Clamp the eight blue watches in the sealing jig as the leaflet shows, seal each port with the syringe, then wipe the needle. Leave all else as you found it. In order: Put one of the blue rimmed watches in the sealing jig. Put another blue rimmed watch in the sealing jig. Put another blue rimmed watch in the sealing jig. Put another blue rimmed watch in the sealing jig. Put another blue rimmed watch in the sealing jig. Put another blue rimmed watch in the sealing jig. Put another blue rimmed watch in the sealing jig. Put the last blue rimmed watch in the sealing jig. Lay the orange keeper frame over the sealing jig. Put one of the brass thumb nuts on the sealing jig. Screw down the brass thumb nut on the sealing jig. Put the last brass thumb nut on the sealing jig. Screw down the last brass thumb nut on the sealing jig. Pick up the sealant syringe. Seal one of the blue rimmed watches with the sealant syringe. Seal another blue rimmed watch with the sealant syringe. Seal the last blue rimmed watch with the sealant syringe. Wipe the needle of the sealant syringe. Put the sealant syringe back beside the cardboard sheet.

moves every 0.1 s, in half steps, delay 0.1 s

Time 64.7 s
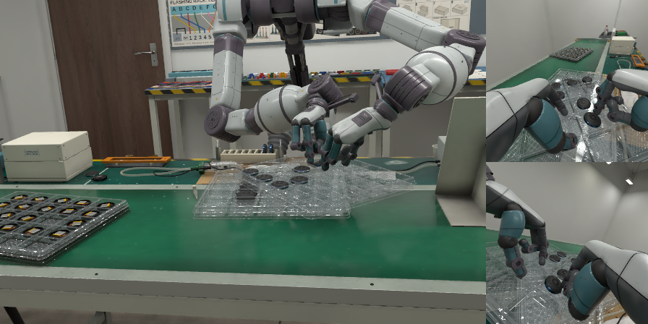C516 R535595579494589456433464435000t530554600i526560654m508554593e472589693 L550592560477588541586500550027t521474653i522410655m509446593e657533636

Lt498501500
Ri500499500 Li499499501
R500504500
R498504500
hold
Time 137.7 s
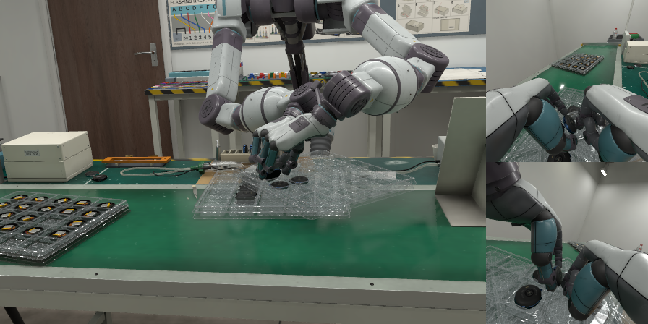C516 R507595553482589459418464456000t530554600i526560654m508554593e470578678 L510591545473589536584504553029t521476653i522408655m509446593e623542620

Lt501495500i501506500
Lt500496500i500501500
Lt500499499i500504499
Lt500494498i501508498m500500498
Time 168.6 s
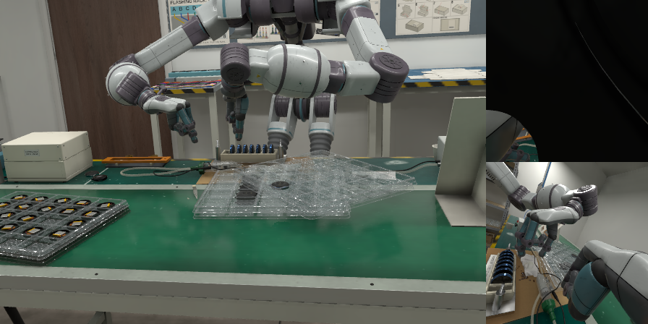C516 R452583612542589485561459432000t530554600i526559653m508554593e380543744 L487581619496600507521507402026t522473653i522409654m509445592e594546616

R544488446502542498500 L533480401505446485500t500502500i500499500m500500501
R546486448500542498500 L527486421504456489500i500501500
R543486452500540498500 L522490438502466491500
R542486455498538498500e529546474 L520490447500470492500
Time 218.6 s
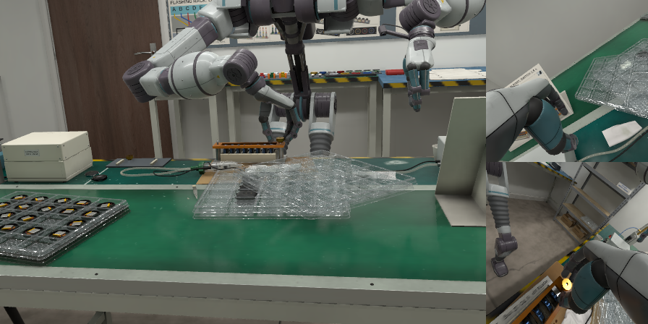C516 R518590631499600498596501528031t522532653i534584655m509584654e406547688 L605559579500600500517500599030t522477653i522407655m509446592e697481678

R502498500502458500500t500505500i500494500m500495500
R500500500502484502500t500504500i500495500m500495500
Rt500504499i500498500m500499500
Rt500505498i499498499m500498499
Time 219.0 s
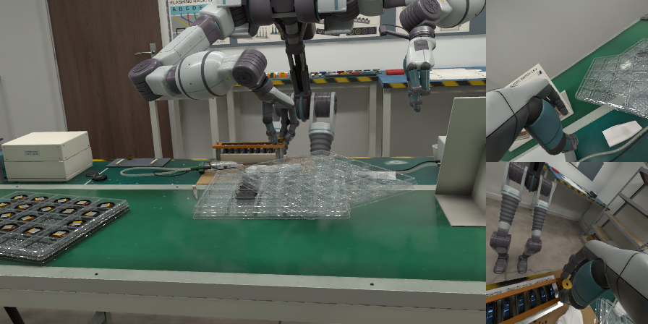C516 R518589631500600499580501560019t522538654i534578655m509578655e413545680 L605560579500600500517500599030t522477653i522407655m509446592e697481678

R500500500t500508498i499496499m500496498
Rt500506499
R500498500500514500500t500505499
R500500500500538500500i500497499m500497499
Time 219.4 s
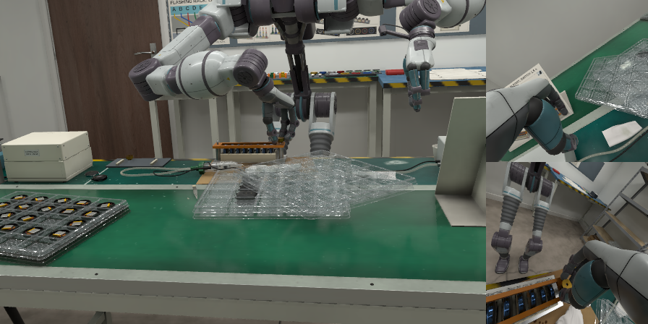C516 R518589631499600499580501560017t522539653i534577655m509578654e413545679 L605560579500600500517500599030t522477653i522407655m509446592e697481678

R498500502500560498500
R498500502500572498500e455510558
R500498502500576498500
R500498500500576498500t502506499m500496499
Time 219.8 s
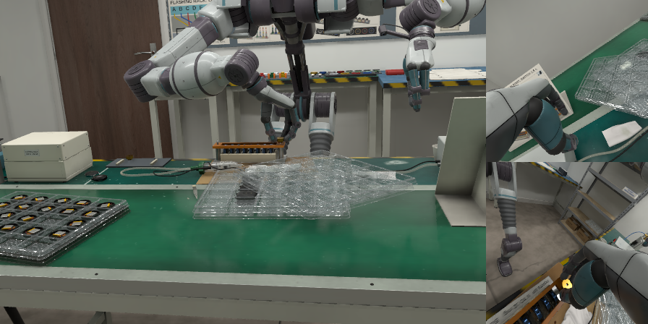C516 R518589631499600500598501520017t521540653i534576655m509578654e407547688 L605559579500600500517500599030t522477653i522407655m509446592e697481678

R500500500500578498500i499497499
R500500502498578498500
R500498502498576498500
R500498502498576498500t502507498
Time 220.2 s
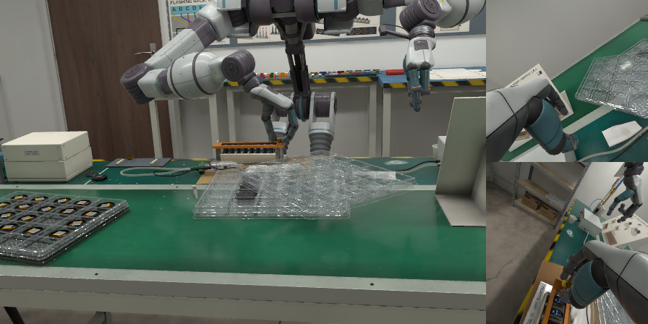C516 R518589631499600501594501465016t521540653i534576655m509577654e401550698 L605559579500600500517500599030t522477653i522407655m509446592e697481678

R500500500498578500500
R500500500498578500500
R502498500498574500500
R502498500498570500500
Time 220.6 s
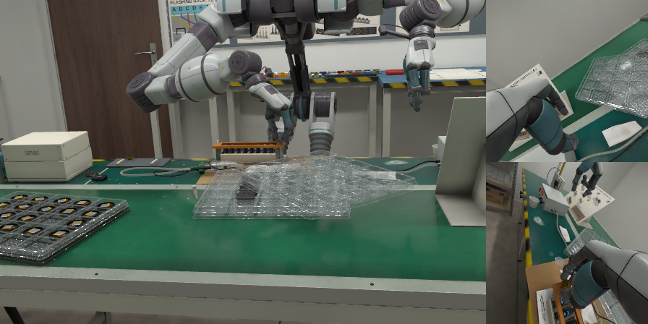C516 R518589631500600501562501421016t522540653i534577655m509577654e403559706 L605559579500600500517500599030t522477653i522407655m509446592e697481678

R502500500498556502500t501503499i500498499m500499499
R502498498498536502500t500501500i500501500m500501500
R500498498498512502500t500499500
R500500500498488502500m500501500e489486494
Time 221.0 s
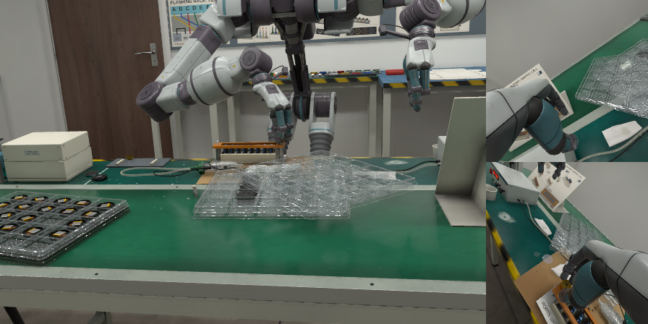C516 R518589631501600501531500405018t521538654i534577654m509577654e411568707 L605559579500600500517500599030t522477653i522407655m509446592e697481678

R500502500498462502500i500501500m500502500
R500500498500434502500t501500500i500502500m500502500
R498500498502416500500t500495500i500505500m500505500
R498500498502410498500t500493499i500506500m500505500
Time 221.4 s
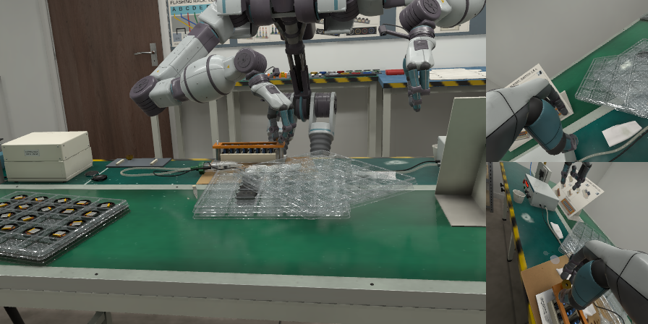C516 R518589631498600500561501421021t522537654i534579655m509579654e406562706 L605559579500600500517500599030t522477653i522407655m509446592e697481678

R500500498502408498500t499494499i500504500
R500498498502408498500t500498500
R500500498502406498500
R500500498502404498500
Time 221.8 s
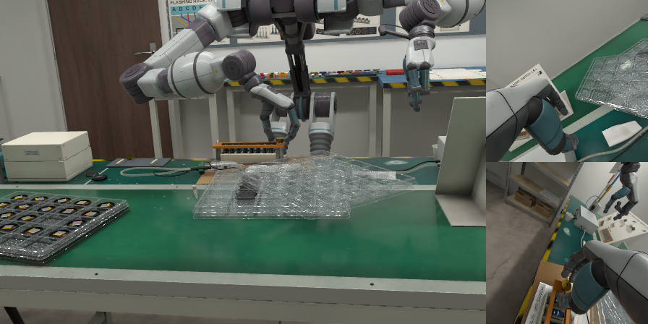C516 R518589631499600499596501474032t522531653i534584655m509584654e400549699 L605559579500600500517500599030t522477653i522407655m509446592e697481678

R502500498502402500500t500502500i500499500m500499500
R502498498502402500500t500505500i500496500m500496500
R502500498502408502500t500506500i500495500m500495500
R502498498502436502500i500495500m500495500
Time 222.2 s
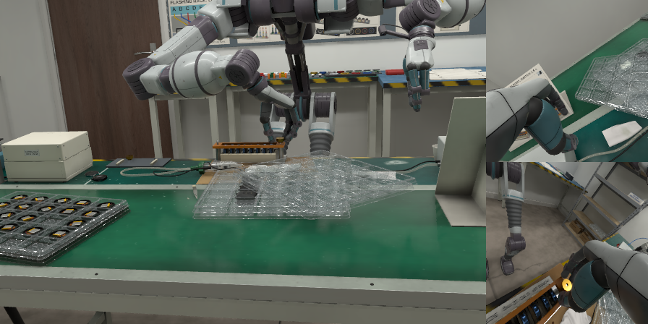C516 R518589631500600498591500541026t522534653i534581655m509581654e406544686 L605559579500600500517500599030t522477653i522407655m509446592e697481678

R502498500502468502500t500504500i500495500m500495500
R498500502502488502500t500501500i500499500m500499500
Rt500505498i499498499m500499499
Rt500506498
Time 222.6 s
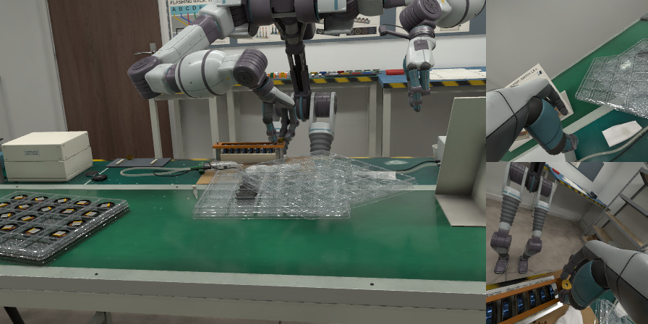C516 R518589631500600499580500560020t522537654i534578655m509578655e412543679 L605559579500600500517500599030t522477653i522407655m509446592e697481678

Ri499497499m500497499
R502500500500502500500
R500500500500522500500
R500500500500546500500e468504535
R500500502500564500500i500498500
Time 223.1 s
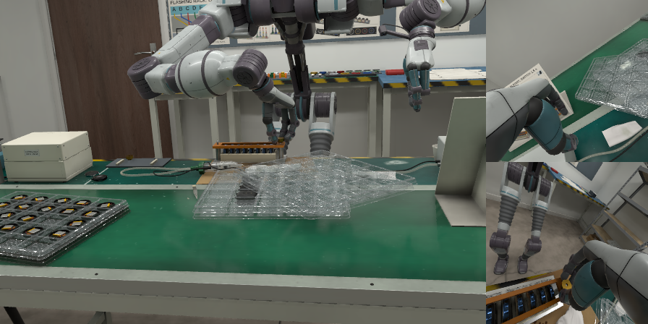C516 R518589631499600500583501556018t522538653i533577654m509577654e411543680 L605560579500600500517500599030t522477653i522407655m509446592e697481678

R500498500500574498500
R500500500500578498500
R500500500498578498500
R500498502498576498500
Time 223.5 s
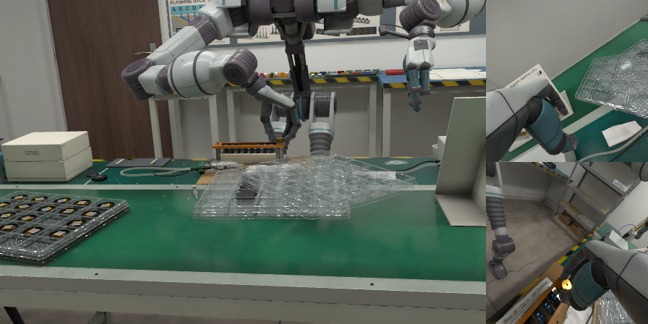C516 R518590631499600501600501509018t521538653i534576655m509577654e403545690 L605559579500600500517500599030t522477653i522407655m509446592e697481678

R500498502498576498500
R500500500498578498500
R500500500498578498500
R500500500498578498500t502505499
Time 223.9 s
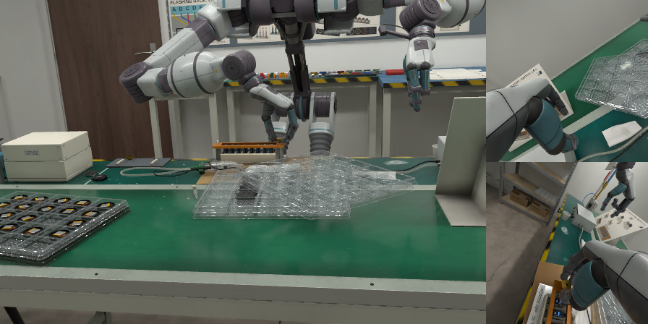C516 R518590631499600501586501449017t521539653i534576655m509577654e400552702 L605559579500600500517500599030t522477653i522407655m509446592e697481678

R502498500498578500500e526550519
R502498500498574500500
R502500498498568500500t502504499
R500498498498550502500t501502500i500499500m500499500
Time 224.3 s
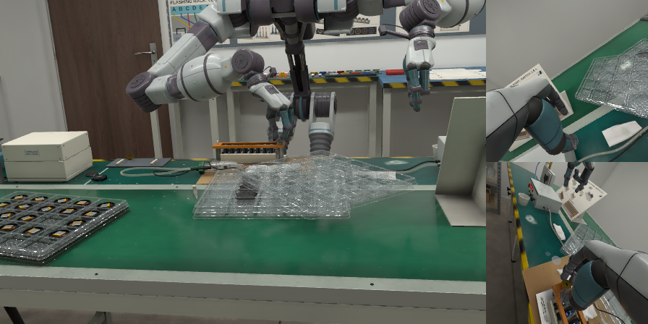C516 R518590631500600501553501415017t521539653i534576655m509576654e404560705 L605559579500600500517500599030t522477653i522407655m509446592e697481678

R500498498498528502500t499500500i500501500m500501500
R500500498498504502500t500499500
R500500500498482502500i500501500m500502500
R500500500500454502500i500502500m500502500
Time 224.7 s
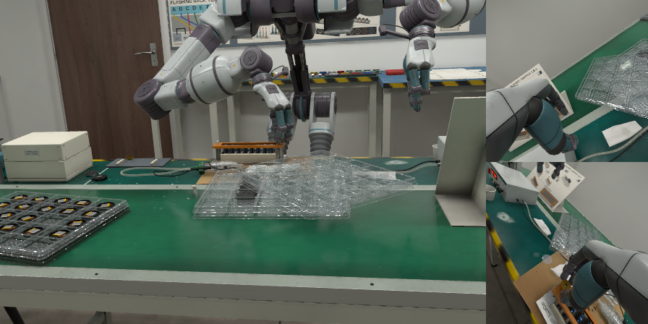C516 R518589631500600501533500406019t520537653i534577655m509577654e409565705 L605559579500600500517500599030t522477653i522407655m509446592e697481678

R500500500500428500500t500498500i500503500m500503500e449438492
R498500498500414500500t500495500i500505500m500505500
R498500498500410498500m500504500
R500500498502408498500t500498500i500503500
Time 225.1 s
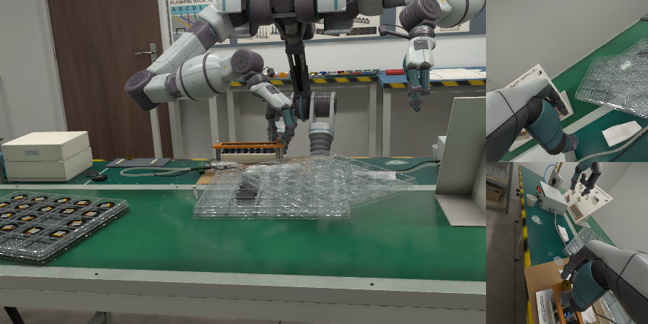C516 R518590631498600500571501429025t521535653i534580655m509580654e401555703 L605559579500600500517500599030t522477653i522407655m509446592e697481678

R500498498502408498500m500501500
R499498496502408498500i500501500
R500500498504406499500m500501500
R500498498504404499500t501502500i500498500m500499500
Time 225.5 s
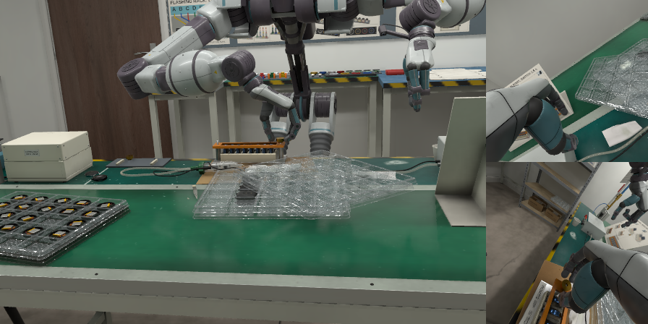C516 R518590631499600498599501487030t521533653i534583655m509583654e399544694 L605559579500600500517500599030t522477653i522407655m509446592e697481678

R502498498502406500500t501505500i500495500m500496500
R502500498502414502500i500495500
R502500500502442502500t500504500i500495500m500496500
R500498500502472502500t500503500i500496500m500496500
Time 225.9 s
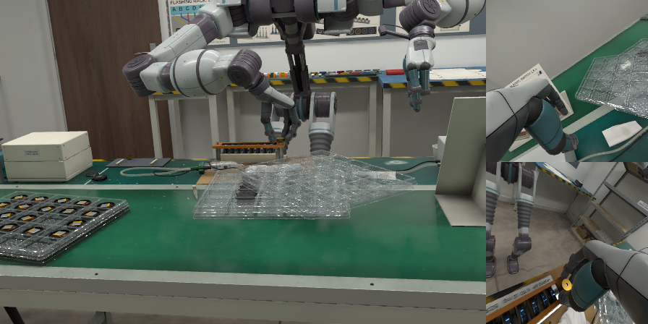C516 R518590631500600499587501550023t522536653i534579655m509580654e409541681 L605560579500600500517500599030t522477653i522407655m509446592e697481678

Rt500503500m500496500
Rt500501499i500499499m500501500
R500500500t500503499i499498499m500500499
Rt500504499m500499499
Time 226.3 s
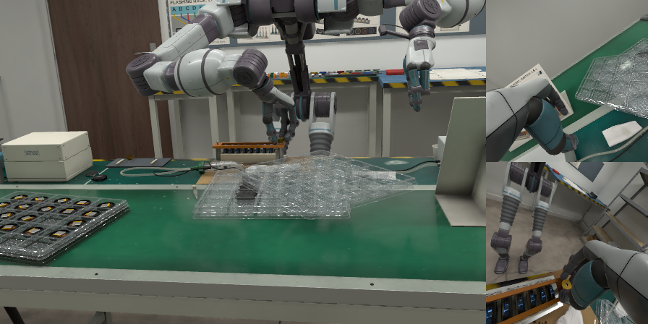C516 R518589631500600499580500560019t522538653i534577655m509578654e411540678 L605559579500600500517500599030t522477653i522407655m509446592e697481678

R500500500500504500500t500505499i499496499m500497499
R500500500500526500500t500503500i500497500
R500500500500550500500
R500500500500568500500e455508550
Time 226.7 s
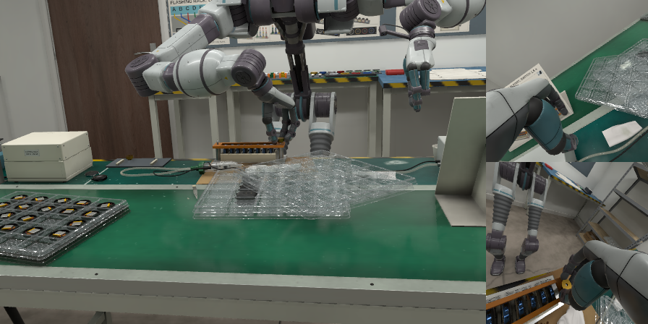C516 R518590631499600500587501550018t521538653i534576655m509578654e410541679 L605560579500600500517500599030t522477653i522407655m509446592e697481678

R498500500500574498500t501504499
R498500500500576498500
R500500500498578498500t501505499i499497499
R500500500498578498500
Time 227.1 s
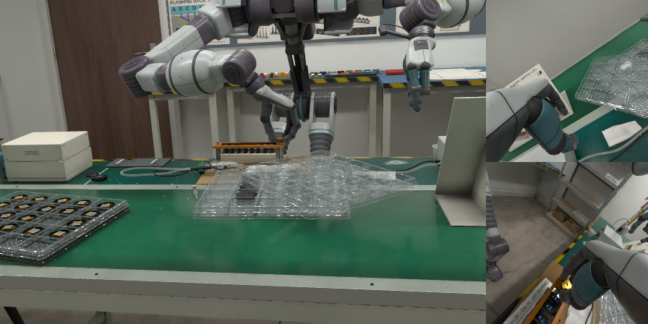C516 R518590631499600501600501500017t521539653i534576655m509577654e402543690 L605559579500600500517500599030t522477653i522407655m509446592e697481678

R500498500498576498500
R500498500498576498500t501504499
R500500500498578498500
R500500500498578498500
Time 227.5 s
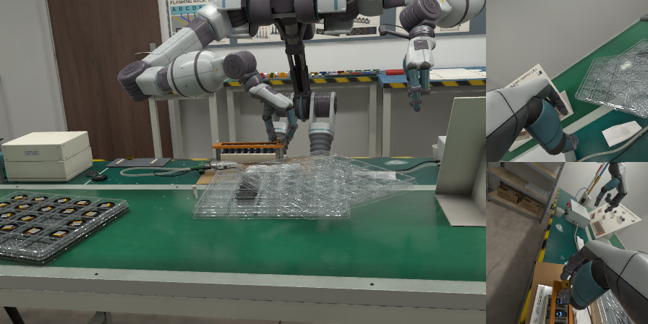C516 R518590631499600501585501447017t521539653i534576655m509577654e398547699 L605559579500600500517500599030t522477653i522407655m509446592e697481678

R500500500498576500500
R500500498500572500500e537550509
R500500498500564500500t501503499i500498499
R500498498498546502500t500501500i500499500m500499500
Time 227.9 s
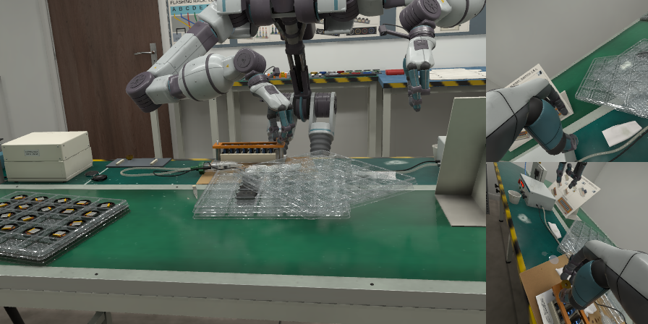C516 R518589631501600501546501411017t522539653i534576655m509577654e403558704 L605559579500600500517500599030t522477653i522407655m509446592e697481678

R500500500498524502500t500501500i500501500m500501500
R500500500498498502500t500499500m500502500
R500502500500476502500i500501500
R500500500500448502500i500502500m500502500
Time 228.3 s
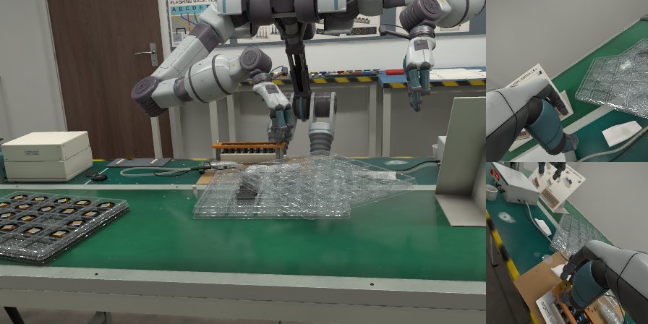C516 R518589631500600500535500406020t521537653i534577655m509577653e407563704 L605559579500600500517500599030t522477653i522407655m509446592e697481678

R500500500500424502500t500497500i500504500m500504500e451434490
R498500500500412500500t500495500i500507500m500505501
R500500498502410498500i500505500
R500500498502412498500
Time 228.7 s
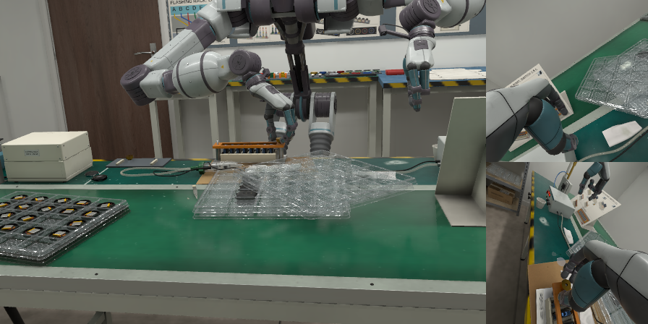C516 R518590631498600499578501437028t521533653i534583655m509582654e400551702 L605559579500600500517500599030t522477653i522407655m509446592e697481678

R500498498502412498500m500501500
R500500500504410497500
R502500498504408497500
R502500498502406500500t500503500i500497500m500499500
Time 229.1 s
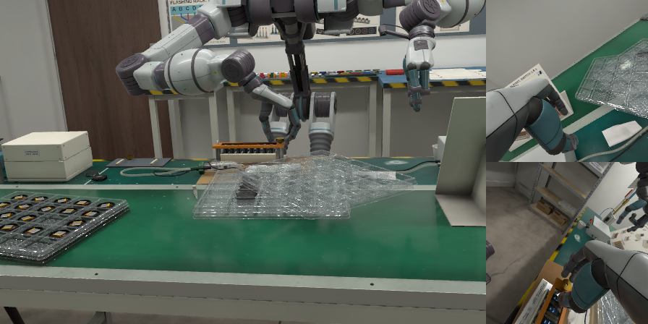C516 R518590631499600499600501496031t521532653i534584655m509583654e398541693 L605559579500600500517500599030t522477653i522407655m509446592e697481678

R502498498502406500500t500506500i500494500m500495500
R502498500502412502500i500494500
R502498500502442502500t500505500i500494500m500495500
R502500500502472502500t500504500m499500500
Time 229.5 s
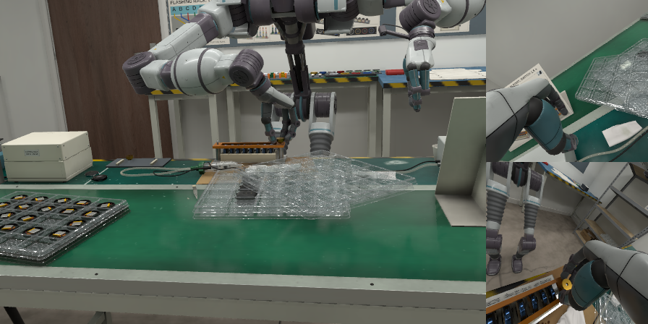C516 R518589631500600498583501555021t522537653i534578655m509579654e408539680 L605560579500600500517500599030t522477653i522407655m509446592e697481678

Rt500502499i499498499m500499499
Rt500504498i499498498m500499499
hold
Rt500505499i500496499m500497500
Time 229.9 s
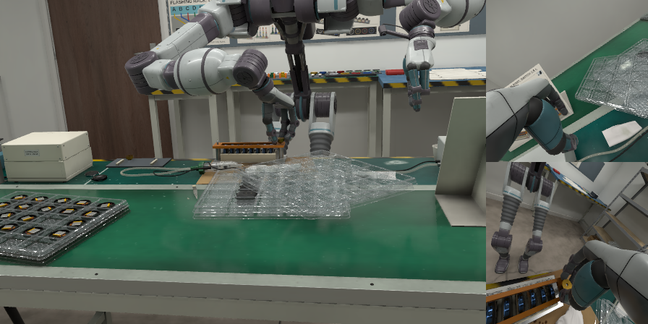C516 R518590631500600499580501560018t522539652i534577654m509579654e411538677 L605559579500600500517500599030t522477653i522407655m509446592e697481678

hold
hold
R500498500
R500498500
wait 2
R500498500500526500500
R500498502500554500500e463504538
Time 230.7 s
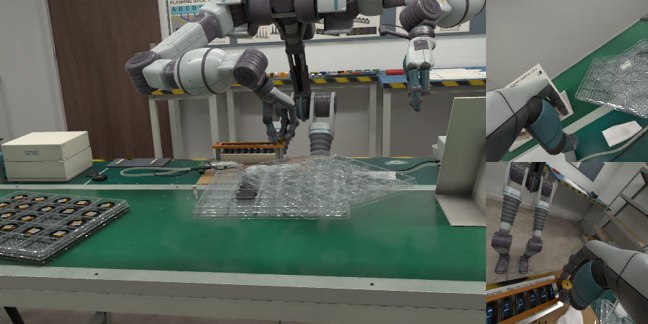C516 R518589631500600499580501560018t522539653i534577654m509578654e411538677 L605559579500600500517500599030t522477653i522407655m509446592e697481678

R498498502500570500500
R498498502500574498500
R500498500500576498500
R500498500500578498500
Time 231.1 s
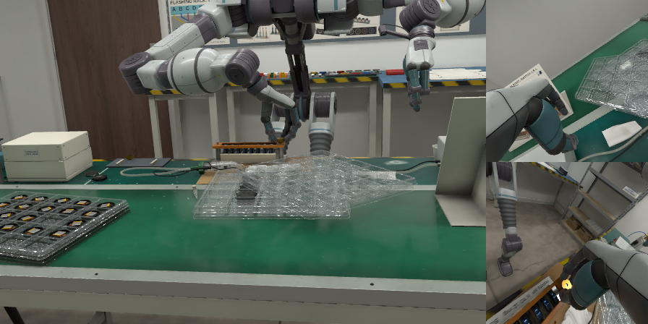C516 R518589631498600500598502520017t521539653i534576654m509578655e403539686 L605559579500600500517500599030t522477653i522407655m509446592e697481678

R500498500498578498500e468510552
R500500500498576498500
R500500500498576498500t502504499m500497499
R500500500498576498500
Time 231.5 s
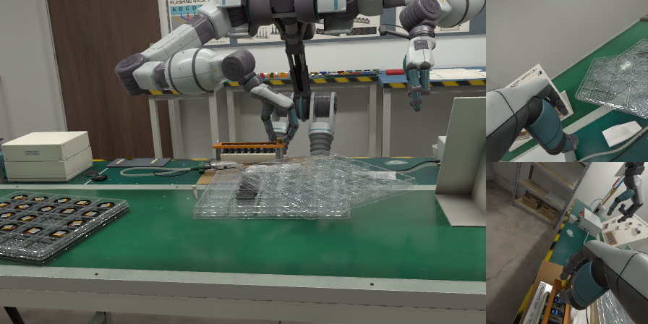C516 R518589631499600501594502465016t521539653i534576654m509577654e397542696 L605559579500600499517501599030t522477653i522407655m509446592e697481678

R500498500498578498500
R500498500498576500500
R500500500498572500500
R502500500498566500500t501503499i499498499m500499499e541550500
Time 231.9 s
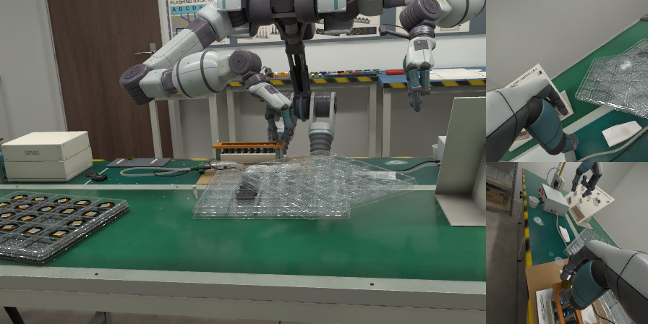C516 R518589631500600501562501421016t522539653i534576654m509576654e400552702 L605559579500600500517500599030t522477653i522407655m509446592e697481678

R500500500498546500500t500501500i500499500
R500500500498524502500t500501500i500501500m500501500
R500500500500498502500t501500500
R502500500500476502500t500499500i500501500m500502501
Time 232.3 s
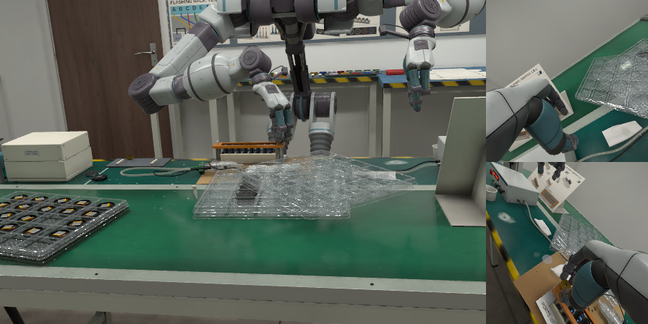C516 R518589631501600500532500405018t522538653i535577654m509576654e406560703 L605559579500600500517500599030t522477653i522407655m509446592e697481678

R500500500500448502500i500501500m500502501
R500500500500424502500t500497500i500503500m500504500
R498500498500412500500t500495500i500506500m500506500
R500500498502412498500
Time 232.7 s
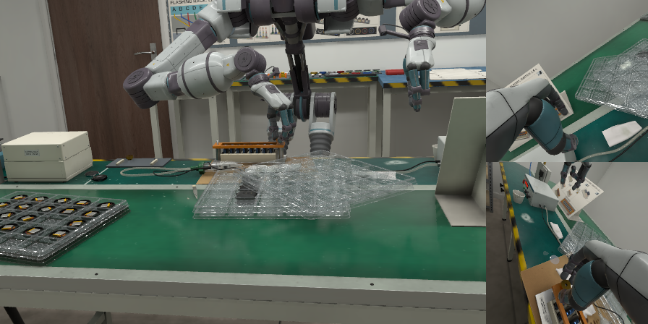C516 R518589631498600500561501420021t522537653i534578654m509579655e401553702 L605559579500600500517500599030t522477653i522407655m509446592e697481678

R500500498502414498500i499503500
R500500500502414498500t499499500
R500500500504412497500
R500500498504410499500
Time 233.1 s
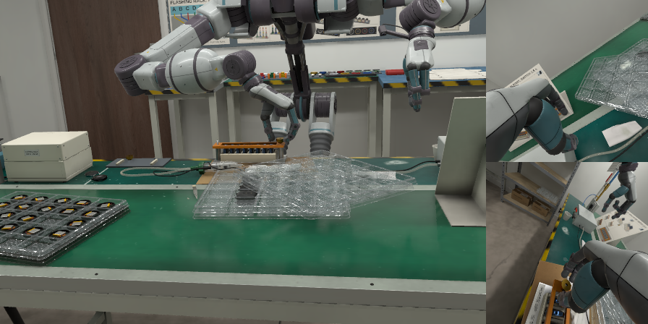C516 R518589631498600499596501471030t522532653i534583654m509584655e397541695 L605559579500600500517500599030t522477653i522407655m509446592e697481678

R500498498502406500500t500502500i500499500m500498500
R502500498502406500500t500505500i500496500m500495500
R504500499504412499500t500505500m500495500e557484429
R504500499504438501500t500505500i500496500m500495500
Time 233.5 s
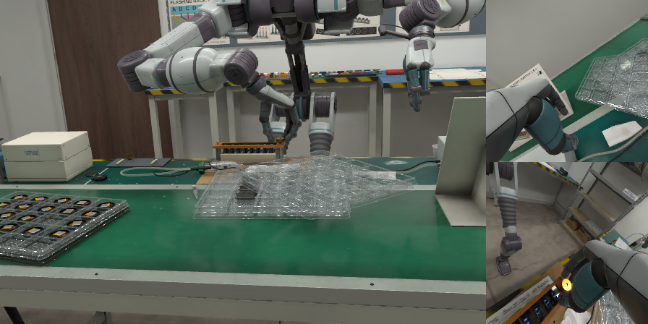C516 R518589631500600498594501535027t521534653i534582654m509582655e404537683 L605559579500600500517500599030t522477653i522407655m509446592e697481678

R502498500502470502500t500504500i500496500m500495500
Rt500499500i500501500m500499500
Rt500503499i500500499m500499499
Rt500504499i500499500
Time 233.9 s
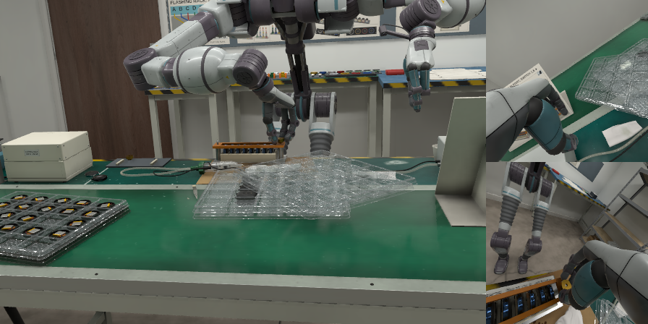C516 R518589631500600499580500560020t521537654i534578655m509577655e410535676 L605560579500600500517500599030t522477653i522407655m509446592e697481678

Rt500503499i500499500
R500500500500502500500
R500500500500522500500t500503500i500499500m500498500
R500500500500548500500
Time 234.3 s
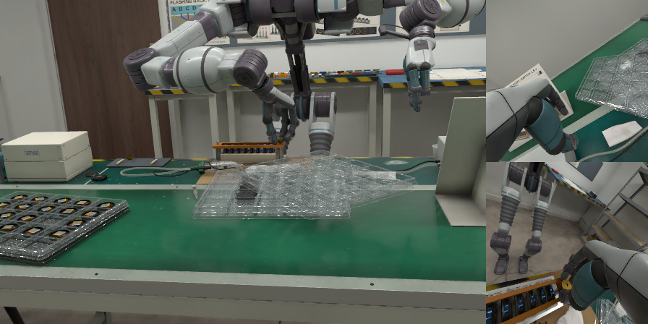C516 R518589631500600500581500558019t521538653i534578654m509578654e410535676 L605560579500600500517500599030t522477653i522407655m509446592e697481678

R498498502500566500500
R498500502500574498500t501503499i500498500m500497499e452504555
R500500500500578498500t501504499m500496499
R500498500500578498500t501505499i499497500
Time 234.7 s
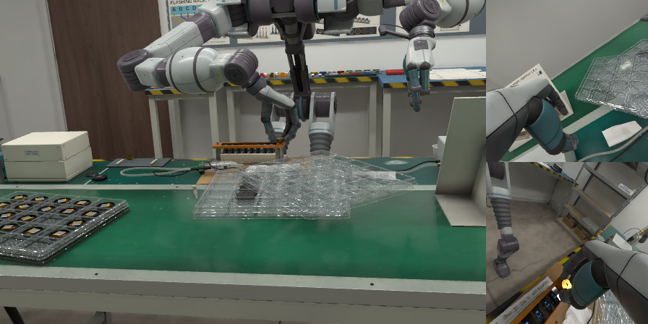C516 R518589631499600500599501515017t521539653i534577655m509577655e402537685 L605559579500600500517500599030t522477653i522407655m509446592e697481678

R500498500498578498500t501505499i499497499
R500500500498576498500
R500500500498576498500
R500500500498578498500
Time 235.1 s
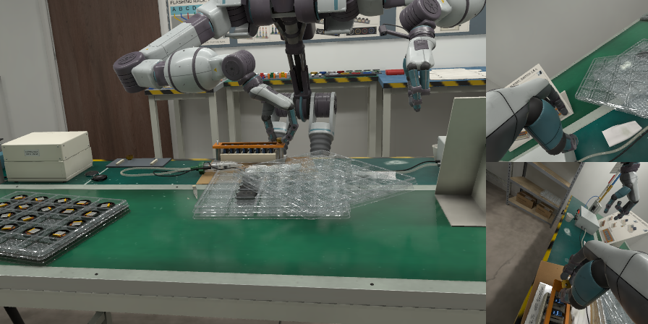C516 R518589631499600501592501461016t522539653i534577655m509576655e396539694 L605559579500600500517500599030t522477653i522407655m509446592e697481678

R500498498498578498500
R500498498498576500500
R500500498498572500500
R500498498498566500500t500505499e539550500
